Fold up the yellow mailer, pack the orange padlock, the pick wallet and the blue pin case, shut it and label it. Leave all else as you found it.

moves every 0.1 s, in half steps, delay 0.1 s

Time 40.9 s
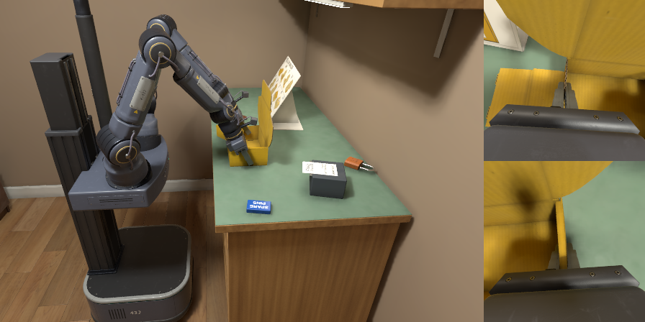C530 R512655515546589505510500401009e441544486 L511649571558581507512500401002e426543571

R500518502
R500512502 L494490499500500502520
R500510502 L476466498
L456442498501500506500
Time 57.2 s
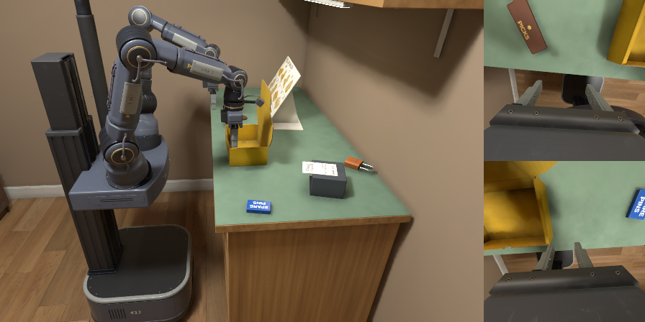C530 R495628503500600500511500401040e431541467 L469628600501600500511500401087e397538606

hold
B500499497
B501496488
L498498498 B502491474
B503486461
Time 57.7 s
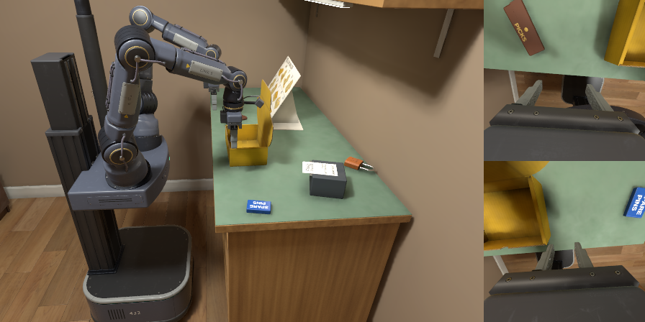C530 R495628499500600500509500400040e431541465 L471628597501600500509500400087e399538605

B503481450
B504477440
B504475431
B504474427
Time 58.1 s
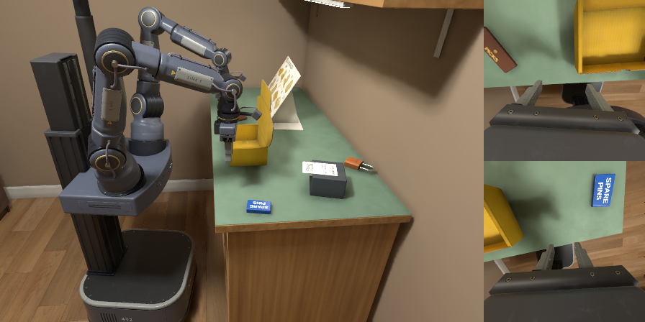C530 R491628473500600500493500400040e423541451 L483628573501600500493500400087e411538595

B504473426
B505472423
B504474427
B504476433
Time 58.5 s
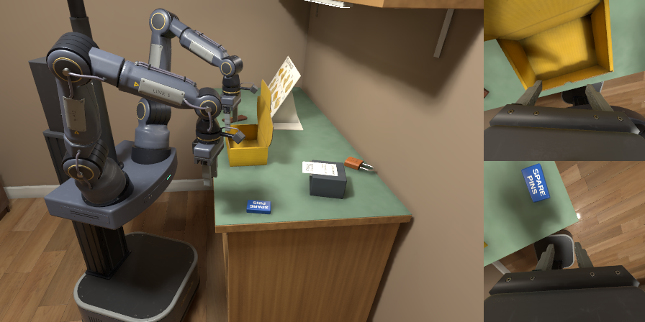C530 R478628438500600500471500404040e407541433 L493628538500600500471500404087e427538575

L498498504500500500500 B504478438
B504481448
B503485460
L498500502 B502490474
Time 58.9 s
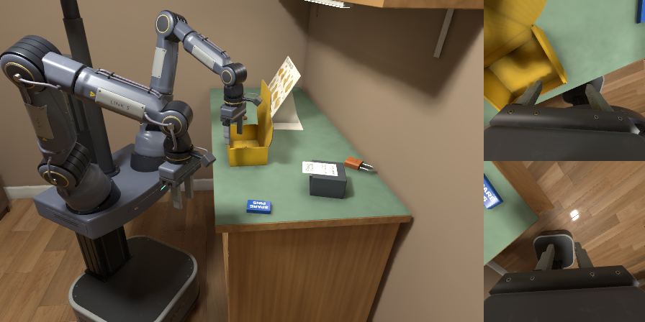C530 R463628414500600500455500411040e391541420 L495628510500600500455500411087e437538556

B501496486
B502499492
B505499486
B511498473
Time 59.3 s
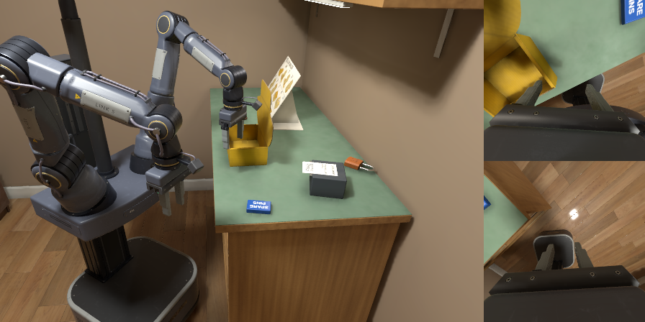C530 R459628409500600500451500413040e387541417 L495628503500600500451500413087e440538551

B517497458
B522496447
B525495437
B527494431
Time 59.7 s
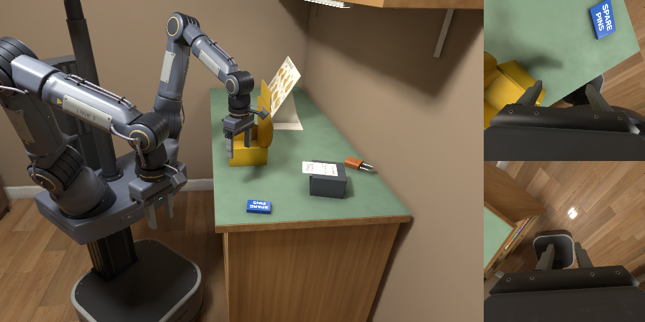C530 R453628394500600500440500420040e383541413 L501628483500600500440500420087e451538539

B529494427
B531493424
B531493424
B529494426
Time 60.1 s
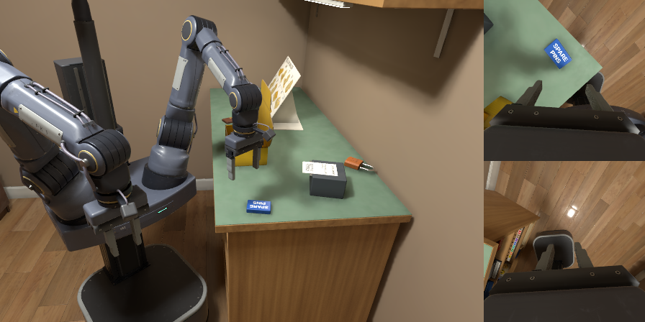C530 R438628373500600500424500435040e374541406 L504628449500600500424500435087e467538515

B527495432
B524495440
B519496452
B515497462
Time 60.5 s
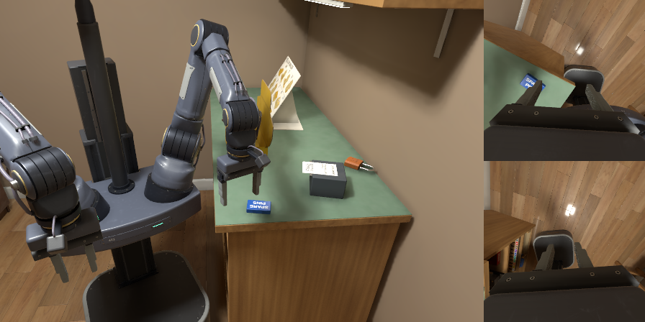C530 R421628356500600500413500451040e364541402 L501628418500600500413500451087e477538490

B509498475
hold
hold
hold
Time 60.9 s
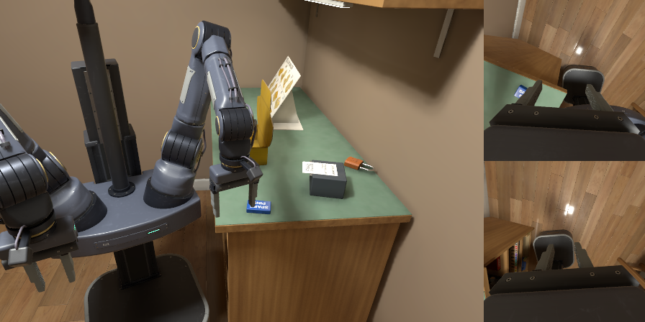C530 R415628352500600500410500456040e359541401 L498628409500600500410500456087e480538479

hold
hold
hold
hold
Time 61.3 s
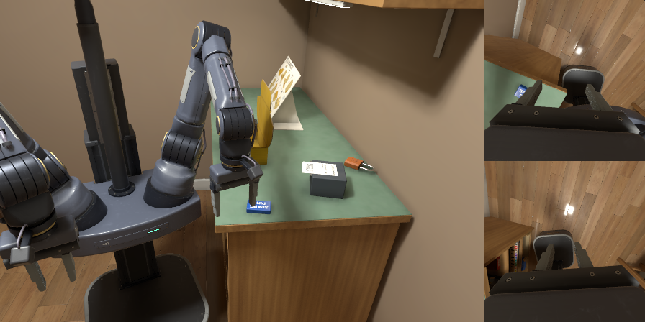C530 R415628352500600500410500456040e360541401 L498628409500600500410500456087e480538479

L522500524
L546500550
L570502574498496500500
L583504587498492498500
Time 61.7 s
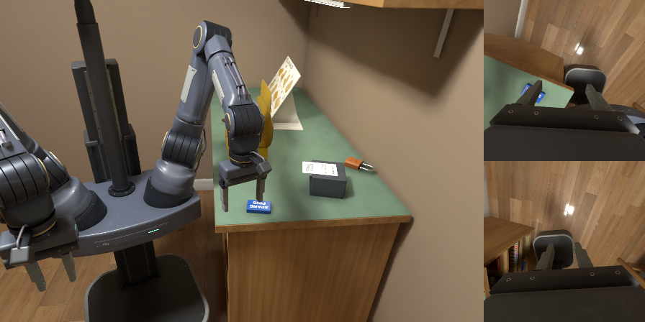C530 R415628352500600500410500456040e360541401 L505628416500600499410500456087e480539483

L590504594496490496500
L591502592496490496500
L592502594496488496500
L591502592494488496500
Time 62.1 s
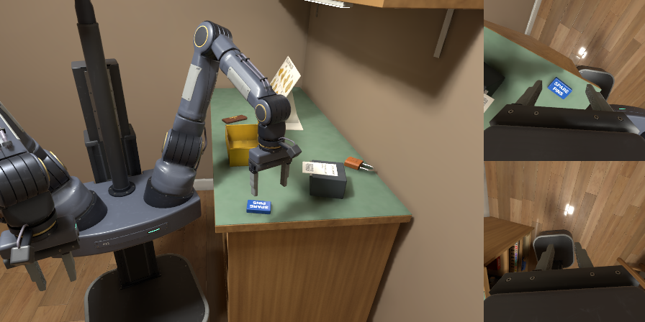C530 R415628353500600500410500456040e360541401 L524629436502600497414500449087e479540495

L592502594494486496500
L593502590497488494500
L591504590497488494500
L591504588496488496500
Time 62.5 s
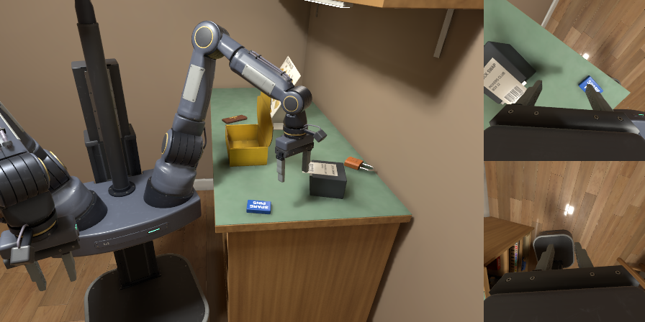C530 R415628353500600500410500456040e360541400 L544630456506600493419501442087e478540496

L593504588496488496500
L595504586497488494500
L599506589495488494500
L597508585494488496500
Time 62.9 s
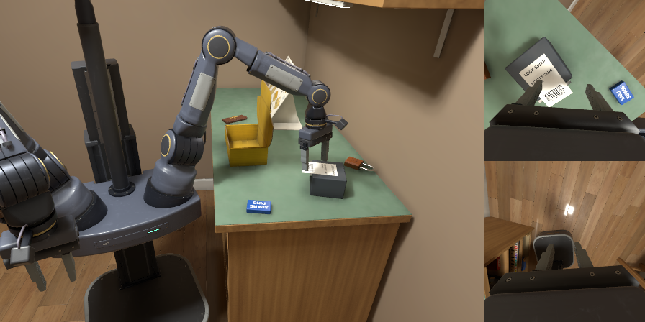C530 R415628352500600500410500456040e360541400 L564631474509599491425501434087e485540481

L599510585494488496500
L599510583495488494500
L599508583497488494500
L597508583496488496500
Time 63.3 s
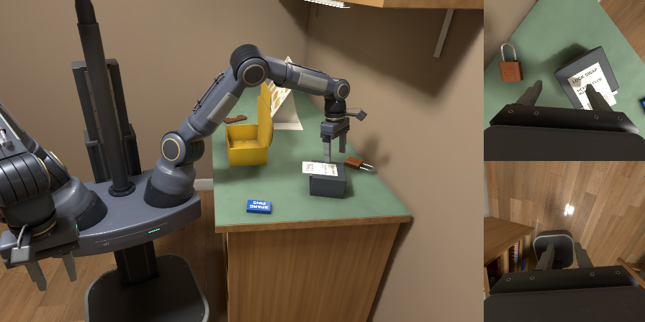C530 R415628353500600500410500456040e360541401 L586634493513598488431501428087e506552471

L597512583494488496500e591600542
L594518578495488494500
L583530567497488494500
L566542554496490496500
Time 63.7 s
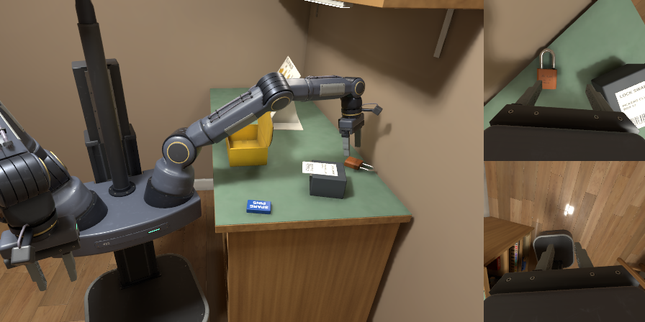C530 R415628353500600500410500456040e360541401 L607637510517598486437500422087e525573480

L541548536496494498500
L519546518498496498500
L506526503
hold
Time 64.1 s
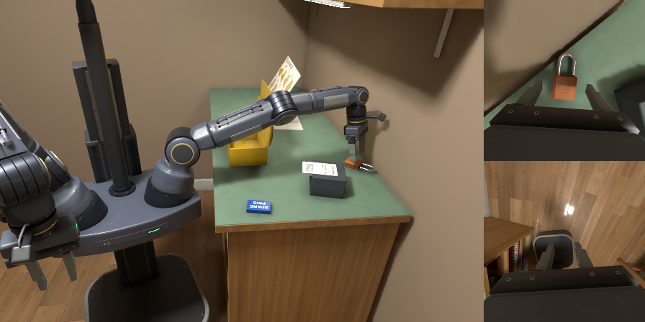C530 R415628353500600500410500456040e360541401 L614647516519597485440499420087e532590491

hold
hold
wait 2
L498496500
hold
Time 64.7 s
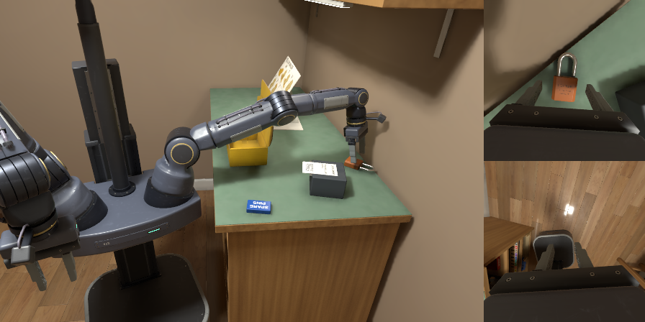C530 R415628353500600500410500456040e360541400 L615648516519597486441500420087e532590491

L496496502
hold
hold
L496512498500504500500
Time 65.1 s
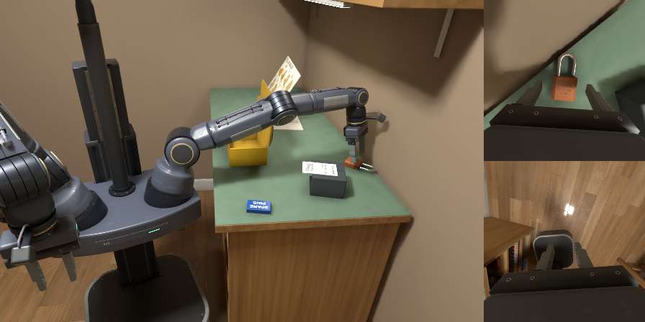C530 R415628353500600500410500456040e360541400 L615648516519597486441500420087e532590491

L496528498500508500500
L496534498
L498530500500502500481
L496522500
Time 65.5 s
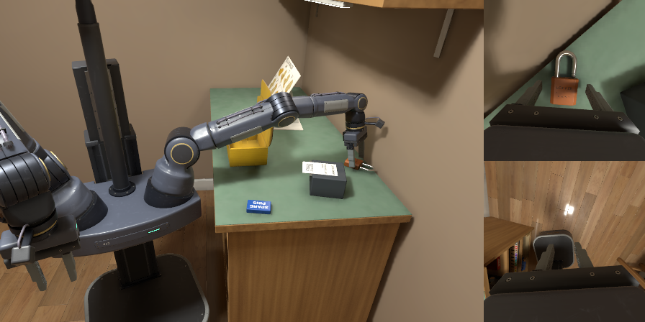C530 R415628353500600500410500456040e360541400 L614653516519597485438500422087e533591491

L496514502
L498504500
hold
hold
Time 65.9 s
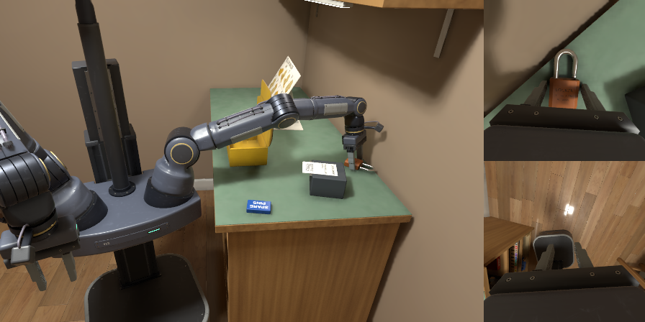C530 R415628353500600500410500456040e360541400 L614656516518597485438500422068e533592490

L498498502500500498460
L498498502500500498460
L498496502500500500460
L498496502500500500490
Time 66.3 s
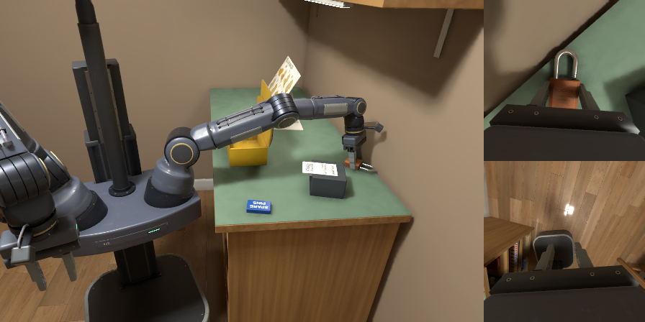C530 R415628353500600500410500456040e360541400 L614656516519597485437500422054e533591490

L498494502500500500490
L496486500500500500490
L496470500
L498448500
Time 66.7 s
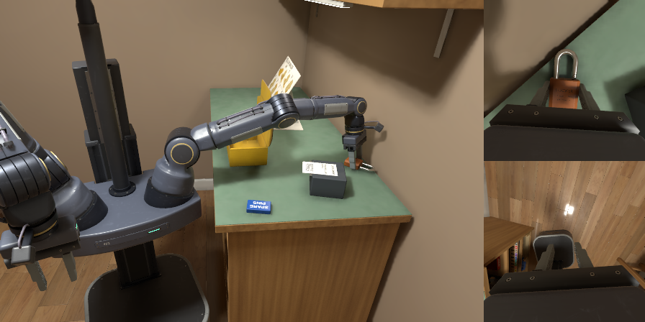C530 R415628353500600500410500456040e360541401 L614655516518597485437500422054e533592490

L498432502
L494422499
L490420499
L490446501
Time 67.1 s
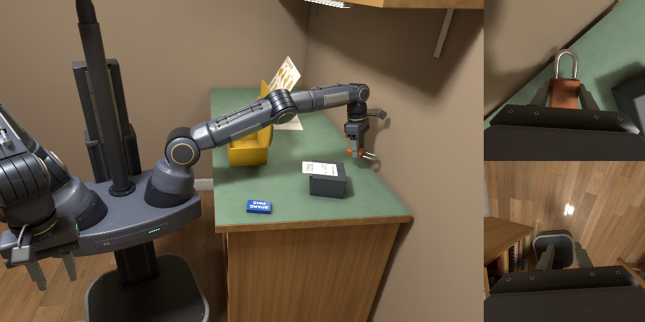C530 R415628353500600500410500456040e360541401 L614642515519597485437500422054e532589492

L494480501
L498496500
hold
L494494497
